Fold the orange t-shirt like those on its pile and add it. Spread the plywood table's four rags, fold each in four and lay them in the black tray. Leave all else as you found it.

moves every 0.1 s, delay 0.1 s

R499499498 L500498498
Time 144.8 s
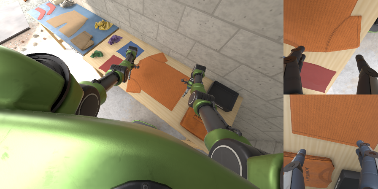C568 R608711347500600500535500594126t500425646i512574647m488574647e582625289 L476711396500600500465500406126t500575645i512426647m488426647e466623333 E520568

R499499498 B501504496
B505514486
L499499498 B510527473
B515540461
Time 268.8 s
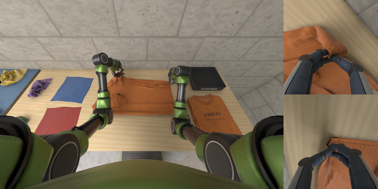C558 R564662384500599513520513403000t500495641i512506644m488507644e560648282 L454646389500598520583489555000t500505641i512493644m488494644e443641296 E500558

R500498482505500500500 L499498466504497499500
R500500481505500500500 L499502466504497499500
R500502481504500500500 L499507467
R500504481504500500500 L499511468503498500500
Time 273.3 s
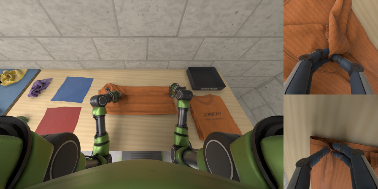C558 R564672363500594534520533408013t500484646i512514646m488514646e556656247 L453669347500593538579477557007t500512645i512489646m488489646e447655236 E500558

Rt500499499i500502500m500502500 Lt500504501i500496501m500496501
R500499499t500498500 L500499499t500502500m500497500
Rt500496500i500504500m500504500 Lt500504500i500496500m500495500
R500498498 L500498498
R500497498t500496500i500504500m500505500 Lt500505500i500495500m500495500
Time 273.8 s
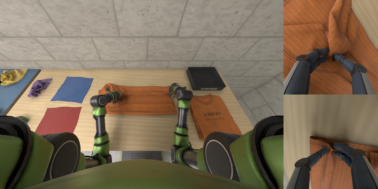C558 R564672363500594534520533408016t500483646i512516647m488516647e556656247 L453669346500593538579477557017t500518645i512484647m488483647e446655236 E500558

Ri500503500 L500498498
R500497498t500496500i500505500m500505500 L500498497t500505500i500495500m500495500
R500497498m500503500 L500497497m500497500
R500496497499500500500t500495500i500505500m500504500 L500496496t500505500i500495500m500495500
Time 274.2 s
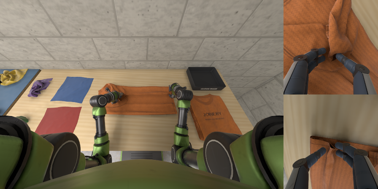C558 R564671362500594534520533408025t500479646i512520647m488521647e556656247 L453669346500593538579477557027t500523645i512479647m488478647e447655236 E500558

R499496496i500503500 L500496496t500503500m500497500
R499493495498499500500t500497500i500503500m500503500 L500494495t500504500i500495500m500495500
R499489494497498499500t500498500 L500491493499500500500t500503500
R498483492496497499500 L500486491t500503500i500496500m500497500
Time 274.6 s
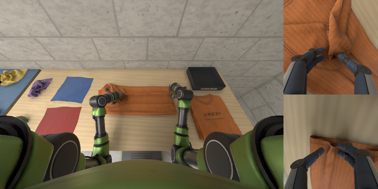C558 R564670361500594533521532408034t500474646i512525647m488524647e556656247 L453668345500593538579477557036t500527646i512474647m488474647e447655236 E500558

R495477489494495499500 L501481490498500500500i500498500
R492473487493494499500 L501477490498500500500t500502500i500498500m500499500
R490469486493494498500 L501475490498500500500t500501500m500499500
R490471487493495498500 L501476491498500500500
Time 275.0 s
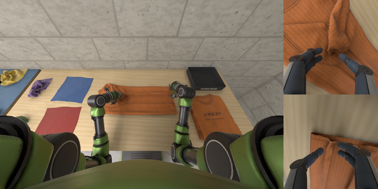C558 R562663358500596527526526407036t500473646i512526647m488525647e557655252 L453662342500593536579478557043t500530646i512471647m488471647e446655237 E500558

R491475488494496499500 L501480492
R494482491 L501485494
R496489494
R498494497499499500500
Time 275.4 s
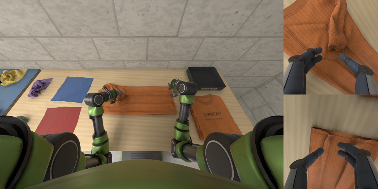C558 R560656355500598522530521407036t500473646i512526647m488525647e557655256 L453656340500594535579479557043t500531646i512470647m488471647e446656239 E500558

hold
hold
hold
L501500504497499500500
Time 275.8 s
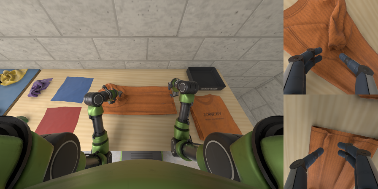C558 R559655354500598521531520407036t500473646i512526647m488525647e557655257 L453655340500594535579479557043t500531646i512470647m488471647e446656240 E500558

L502500510495499500500i500501500
L503501518491498499500
L504501524488497499500t500499500m500501500
L504502528485496499500
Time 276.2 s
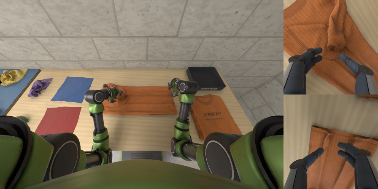C558 R559655354500598521531520407036t500473646i512526647m488525647e557655257 L454655342500595530579481559043t500531646i512471647m488471647e446656245 E500558

L505503530483495499500
L505505529482495500500
L505506528482495501500
L505508527484495503500
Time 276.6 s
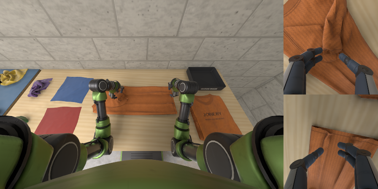C558 R559655354500598521531520407036t500473646i512526647m488525647e557655257 L455657351500599513575492565042t500530646i512471647m488471647e445654262 E500558

L506510526486496506500
L506514524487496509500
L505518520487497510500
L503523513489498510500
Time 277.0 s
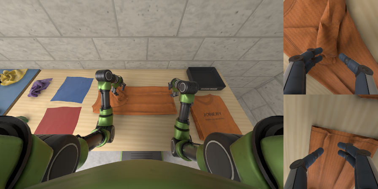C558 R559655354500598521531520407036t500473646i512526647m488525647e557655257 L457660359494600496572507569042t500530646i512471647m488471647e446650277 E500558

L501526506492499508500
L499524500494499506500
L498519497496500504500
L498512497
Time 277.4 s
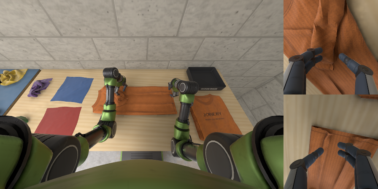C558 R559655354500598521531520407036t500473646i512526647m488525647e557655256 L457668362485598485569521569042t500530646i512471647m488471647e448648281 E500558

hold
hold
hold
hold
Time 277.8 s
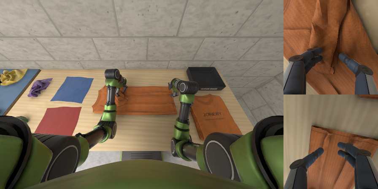C558 R559655354500598521531520407036t500473646i512526647m488525647e557655257 L457671361483597483569524568042t500530646i512471647m488471647e448649281 E500558

Li500501500m500501500
Lt500493499i500506499m500506499
Lt500487496i500511497m500511497
Lt500483494i500514496m500514496
Lt500502501i500499501m500499501
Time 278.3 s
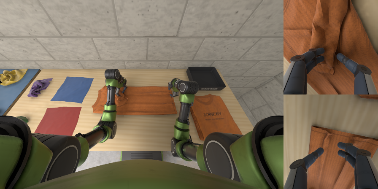C558 R559655354500598521531520407036t500473646i512526647m488525647e557655257 L457671361483597483569524568026t500521643i512478645m488478645e448649281 E500558

Lt500507503i500496502m500495502
L499499498t500507503i500496502m500496502
Lt500497500i500502500m500503500
Lt500490497i500508498m500508498
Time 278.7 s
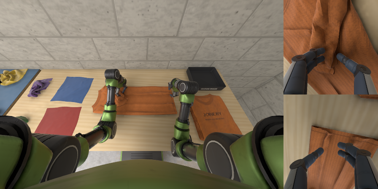C558 R559655354500598521531520407036t500473646i512526647m488525647e557655257 L456671361483597483569524568029t500524645i512477646m488478646e448649281 E500558

Lt500499500i500502500m500501500
Lt500495499i500505499m500504499
Lt500502502i500499501m500500501
L499500499t500495499i500504499m500505499
Lt500490497i500508498m500509498
Lt500488495i500510497m500509497
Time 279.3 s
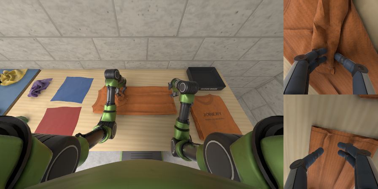C558 R559655354500598521531520407036t500473646i512526647m488525647e557655257 L456671361483597483569524568012t500514643i512485645m488486645e448649280 E500558

Lt500490496i500509497m500508497
L500499498t500493497i500507498m500507498
Lt500496499m500505499
L499499498t500494498i500506498m500506498
Lt500489495i500510496m500511496
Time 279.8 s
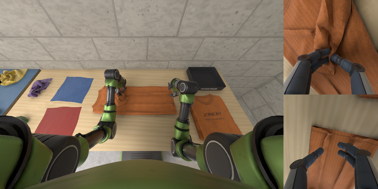C558 R559655354500598521531520407036t500473646i512526647m488525647e557655257 L456671361483597483569524568000t500507640i512491643m488492644e448649280 E500558

L499500498t500487494i500511495m500512495
Lt500487494i500512495m500512495
Li500512495m500512494
L499499499t500487493i500513495m500513494
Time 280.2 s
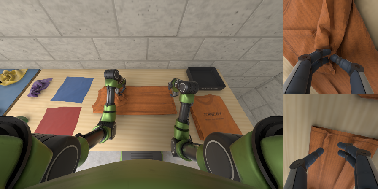C558 R559655354500598521531520407036t500473646i512526647m488525647e557655257 L456671361483597483569524568000t500505640i512492643m488492644e448649280 E500558

hold
L499499499
Lt500486493
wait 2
L499496498501500499500i500513494m500514494
L498492497503500498500
L496487496505500496500
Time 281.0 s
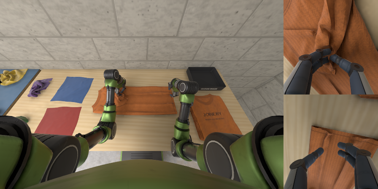C558 R559655354500598521531520407036t500473646i512526647m488525647e557655257 L456671360483597483569524568000t500505641i512492644m488493644e448649280 E500558

L495483494506500494500
L492481492507500493500
L490482490508500492500i500514494
L488484488510500490500
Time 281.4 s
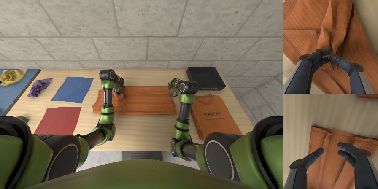C558 R559655354500598521531520407036t500473646i512526647m488525647e557655257 L454666359489599490570515570000t500505641i512493644m488493644e446650278 E500558

L486487487512501488500
L484489485512501488500
L484492484511501489500t500485492
L486495485509501491500
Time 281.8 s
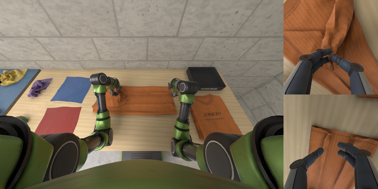C558 R559655354500598521531520407036t500473646i512526647m488525647e557655257 L449661355503600504572495570000t500505641i512493644m488493644e443653268 E500558

L489497488507501493500
L493498492
hold
L499499498501500499500
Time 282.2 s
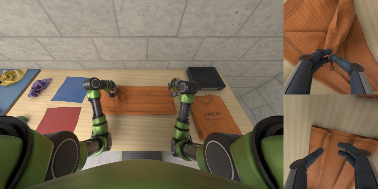C558 R559655354500598521531520407036t500473646i512526647m488525647e557655257 L447661353509599509572487569000t500505641i512493644m488493644e442654264 E500558

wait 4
L500500499
hold
L500501499
hold
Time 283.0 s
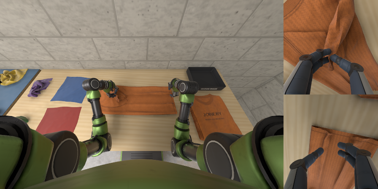C558 R559655354500598521531520407036t500473646i512526647m488525647e557655257 L447661352510599510572486568000t500505641i512493644m488493644e442654263 E500558

hold
hold
L498500496502500499500
L495500493504500498500
L491501489507500496500
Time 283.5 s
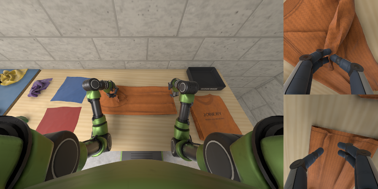C558 R559655354500598521531520407036t500473646i512526647m488525647e557655257 L446661352510599510572486568000t500505641i512493644m488493644e442654262 E500558

L488502485510501495500
L486505483511501494500
L486506482513501494500
L486508482513501494500
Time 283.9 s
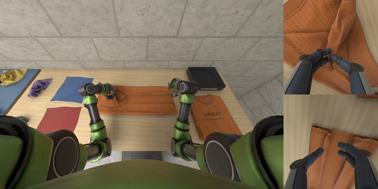C558 R559655354500598521531520407036t500473646i512526647m488525647e557655257 L443662349515597519571477566000t500505641i512493644m488493644e443655255 E500558

L487509482514501494500
L488511483514500495500
L489512484514500495500
L492512487512500496500
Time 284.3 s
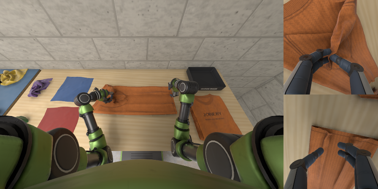C558 R559655354500598521531520407036t500473646i512526647m488525647e557655257 L439665344521592532570463561000t500505641i512493644m488493644e447656243 E500558

L494511490509500497500
L497507494506500498500
hold
hold
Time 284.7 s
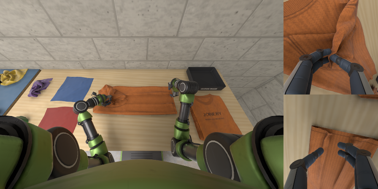C558 R559655354500598521531520407036t500473646i512526647m488525647e557655257 L437668341525587542568453556000t500505641i512493644m488493644e451655236 E500558

hold
hold
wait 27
L498500498
L496500497501501500500
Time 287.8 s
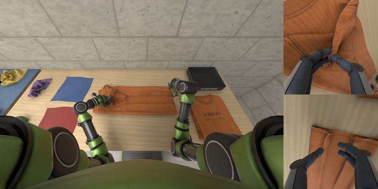C558 R559655354500598521531520407036t500473646i512526647m488525647e557655257 L437669341525587543568452556000t500505641i512493644m488493644e451655235 E500558

L493501495502501500500
L491501494502502500500
L489502493502502500500
L489501493502502500500
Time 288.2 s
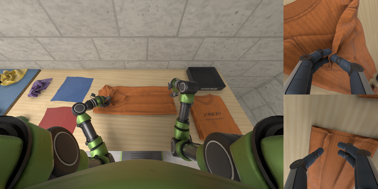C558 R559655354500598521531520407036t500473646i512526647m488525647e557655257 L434669339526586544569451554000t500505641i512493644m488493644e452655235 E500558

L490501494502502500500
L492501495
L495501496
hold
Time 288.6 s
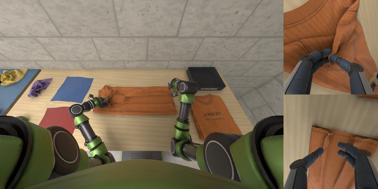C558 R559655354500598521531520407036t500473646i512526647m488525647e557655257 L432670338527585545570450552000t500505641i512493644m488493644e452655236 E500558

hold
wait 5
L500499499501500500500
Lt500487494i500512495m500513495
L499498499t500492497i500508497m500508497
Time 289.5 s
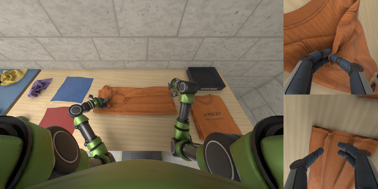C558 R559655354500598521531520407036t500473646i512526647m488525647e557655257 L432670338527585546570450552000t500505641i512493644m488493644e453655236 E500558

Lt500494498i500506498m500507498
L499498499t500497499i500503498m500504498
L499497499t500504502i500498500m500498500
L499497498t500512503i500491501m500491501
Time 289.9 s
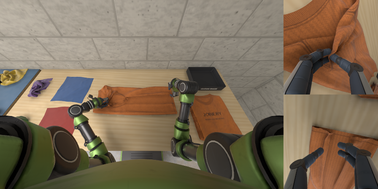C558 R559655354500598521531520407036t500473646i512526647m488525647e557655257 L431669337527585546570450551000t500506642i512493645m488493645e453655236 E500558

L498497498t500511504i500493502m500493502
L498497497t500513503i500489502m500489502
L498496497499500501500t500506501i500495501m500495501
L498496497t500507500i500493500m500493500
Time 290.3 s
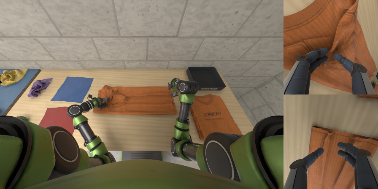C558 R559655354500598521531520407036t500473646i512526647m488525647e557655257 L431669337527585546570450551018t500519646i512483647m488483647e453655236 E500558

L497496496498500501500t500502500i500498500m500498500
L496495496t500505500i500494500m500494500
L495494495498500501500t500502500i500497500m500497500
L493489496496499504500t500505500i500494500m500494500
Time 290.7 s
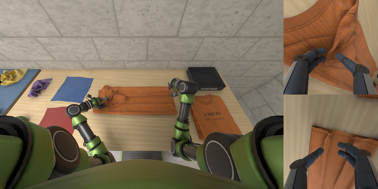C558 R559655354500598521531520407036t500473646i512526647m488525647e557655257 L430667336526586545570452552028t500524646i512478647m488478647e452655237 E500558

L492483497492499507500t500502500i500497500m500498500
L491475500490499510500t500504500i500496500m500496500
L490469502488499511500
L491469502490499510500
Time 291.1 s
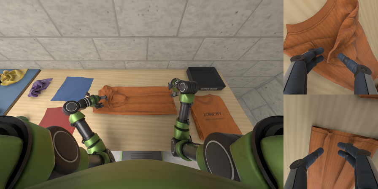C558 R559655354500598521531520407036t500473646i512526647m488525647e557655257 L427662336519591538573461556036t500527646i512474647m488474647e449656240 E500558

L493473502492499508500
L496482501495499505500
L498490500
hold
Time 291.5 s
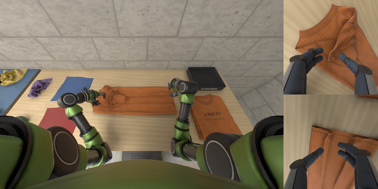C558 R559655354500598521531520407036t500473646i512526647m488525647e557655257 L425655336511595530575472560039t500529646i512473647m488473647e444656248 E500558

hold
L500499499
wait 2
L500500504499502500500
L499500509499504501500
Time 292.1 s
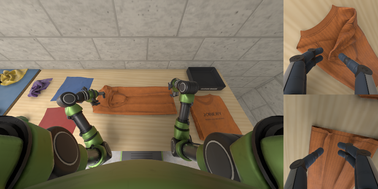C558 R559655354500598521531520407036t500473646i512526647m488525647e557655257 L425654336510595529575473560039t500529646i512473647m488473647e443656249 E500558

L499501518499506502500
L498502525499508503500
L498504530498510503500
L498505532498511503500
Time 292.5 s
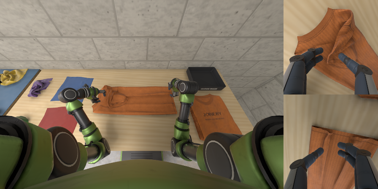C558 R559655354500598521531520407036t500473646i512526647m488525647e557655257 L424655343510596527580476554039t500529646i512473647m488472647e439655257 E500558

L498506532498512503500
L498506532498513503500t500499500
L499507532497514503500
L500508532497514502500i500501500m500501500
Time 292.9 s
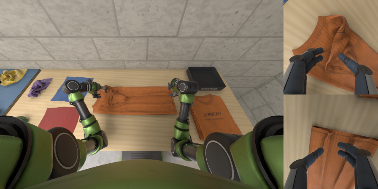C558 R559655354500598521531520407036t500473646i512526647m488525647e557655257 L423657353511597523588480543039t500528646i512473647m488472647e435652267 E500558

L500510532496514501500
L500511531495514500500
L500514529494515500500
L500516526493516499500
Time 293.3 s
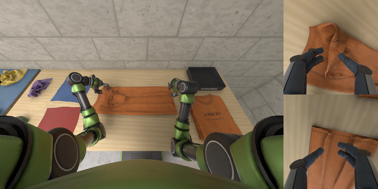C558 R559655354500598521531520407036t500473646i512526647m488525647e557655257 L423660362513598517593483532038t500528646i512473647m488473647e432649276 E500558

L500521520495513499500
L501524513497508500500
L501524506
L502521502
